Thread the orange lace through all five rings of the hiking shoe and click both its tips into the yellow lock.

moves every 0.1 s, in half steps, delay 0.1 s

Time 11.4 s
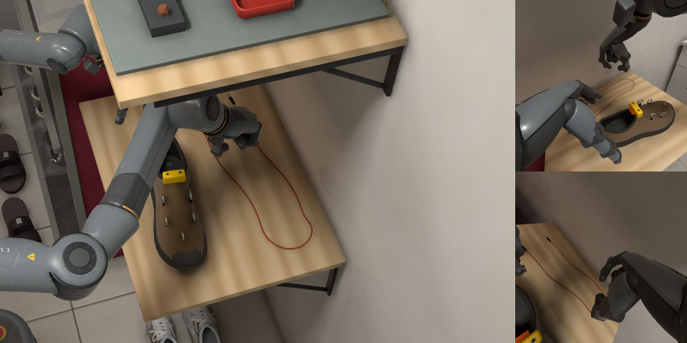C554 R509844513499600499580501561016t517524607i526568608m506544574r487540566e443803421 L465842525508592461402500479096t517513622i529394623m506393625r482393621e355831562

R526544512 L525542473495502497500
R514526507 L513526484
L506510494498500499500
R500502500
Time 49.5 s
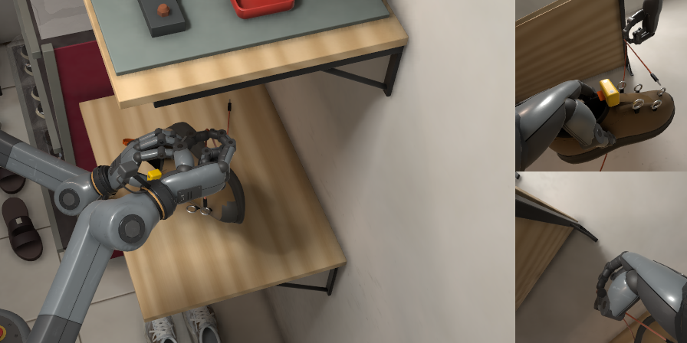C554 R496774466515500599599500485000t518537607i524549609m506545563r486543556e419823362 L478843499599511506491596475058t517491624i527418625m506414625r484412621e352858535

Li500528494r495506500
Li500528494r495506500
Li500528494r495506500
Li500528494r495506500
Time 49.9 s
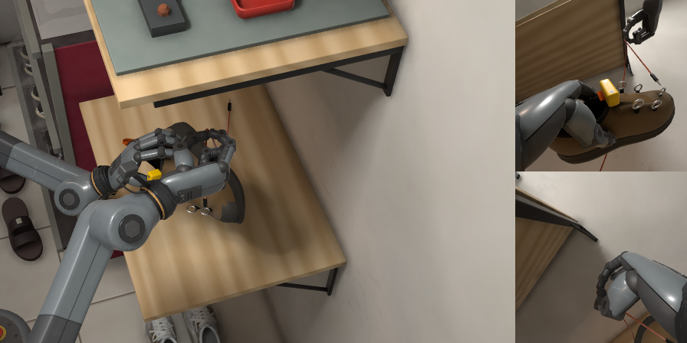C554 R496774466515500599599500485000t518537607i524549609m506545563r486543556e419823362 L478843499599511506491596475058t517491624i527418625m506414625r484412621e352858535

Li500528494r495506500
R497498501 Li500528494r495506500
R496498502 Li500528494r495506500
R497498505 Li500528494r495506500
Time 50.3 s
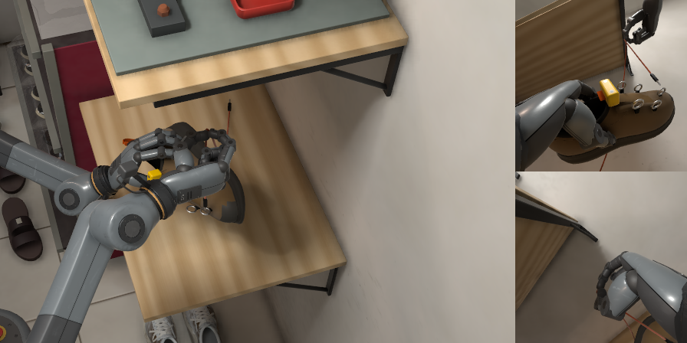C554 R496773466515500599599500485000t518537607i524549609m506545563r486543556e419823362 L478843499599511506491596475058t517491624i527418625m506414625r484412621e352858535

R498498506 Li500528494r495506500
Li500528494r495506500
R499498502 Li500528494r495506500
R497498501 Li500528494r495506500
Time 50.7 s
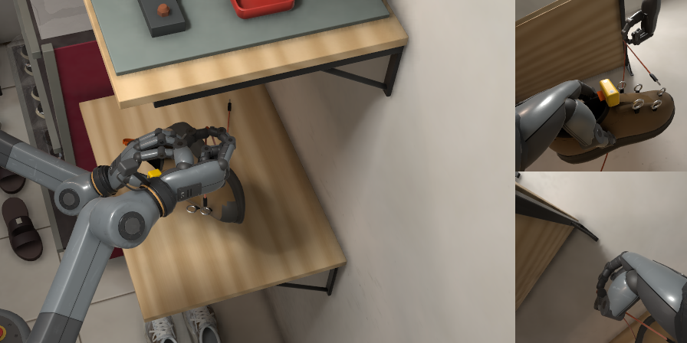C554 R496773467515500599599500485000t518537607i524549609m506545563r486543556e420823363 L478843499599511506491596475058t517491624i527418625m506414625r484412621e352858535

Li500528494r495506500
Li500528494r495506500
Li500528494r495506500
Li500528494r495506500
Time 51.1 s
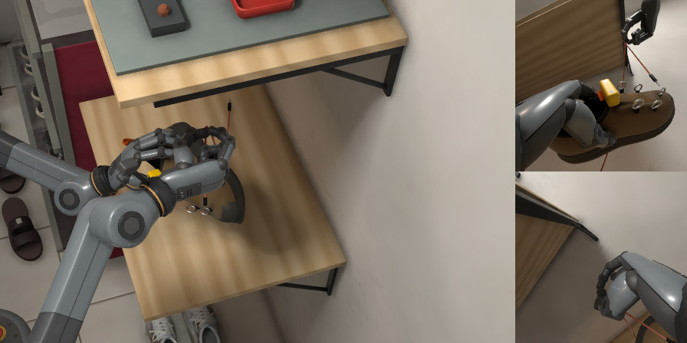C554 R496773467515500599599500485000t518537607i524549609m506545563r486543556e420823363 L478843499599511506491596475058t517491624i527418625m506414625r484412621e352858535

Li500528494r495506500
Li500528494r495506500
R498498503 Li500528494r495506500
Li500528494r495506500
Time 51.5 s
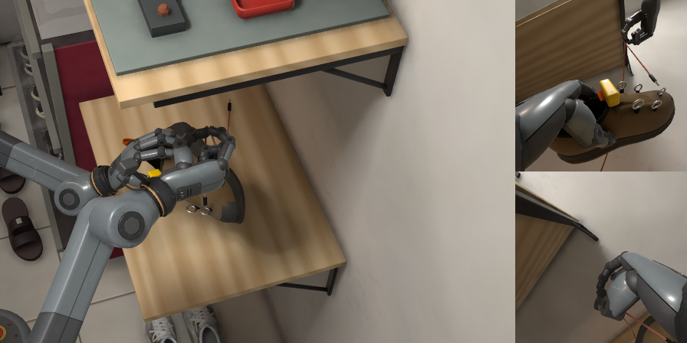C554 R496773467515500599599500485000t518537607i524549609m506545563r486543556e420823363 L478843499599511506491596475058t517491624i527418625m506414625r484412621e352858535

R498500503 Li500528494r495506500
Li500528494r495506500
Li500528494r495506500
R497498501 Li500528494r495506500
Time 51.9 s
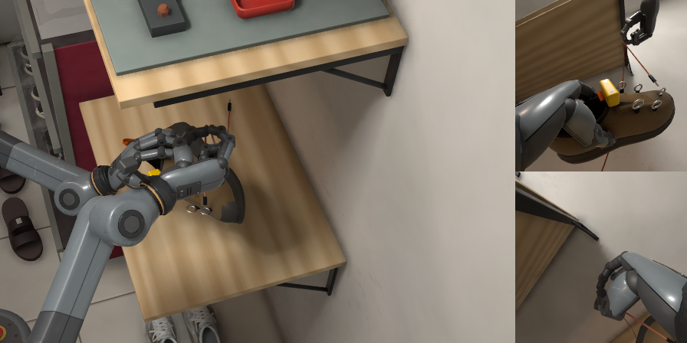C554 R496773468515500599599500485000t518537607i524549609m506545563r486543556e420824364 L478843499599511506491596475058t517491624i527418625m506414625r484412621e352858535

Li500528494r495506500
Li500528494r495506500
Li500528494r495506500
Li500528494r495506500
Li500528494r495506500
Li500528494r495506500
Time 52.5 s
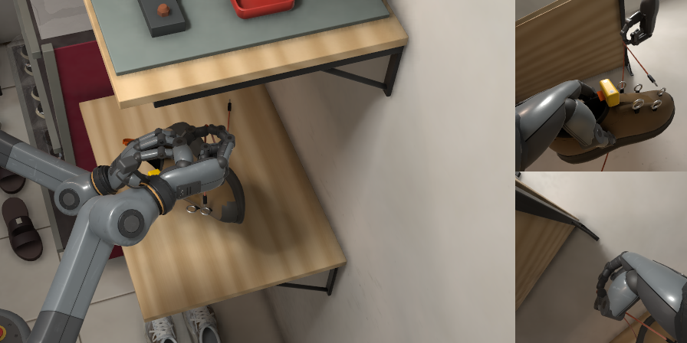C554 R496773468515500599599500485000t518537607i524549609m506545563r486543556e420824364 L478843499599511506491596475058t517491624i527418625m506414625r484412621e352858535

R498500499 Li500528494r495506500
R498504499 Li500528494r495506500
R498508499 Li500528494r495506500
R497514501 Li500528494r495506500
